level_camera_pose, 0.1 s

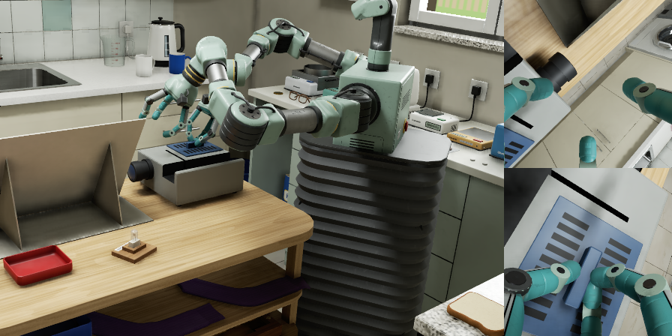R -134 576 1768, -45 82 -36, -62 0 79, 7, tips 0 -16 145, 6 7 143, -5 8 142. L -229 479 1620, -60 80 1, -63 -47 -62, 71, tips 0 44 147, 38 -22 147, -38 -22 147. Base. Camera 703, 2 35 94, 100 -6 0
R467644692455582464438500579007t500500500i500500500m500500500 L443620655440580501437453438071t500500500i500500500m500500500 B500500500

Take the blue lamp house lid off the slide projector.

R467642692455582465438500579022t500529482i476477475m521479478 L443620655440580501437453438072
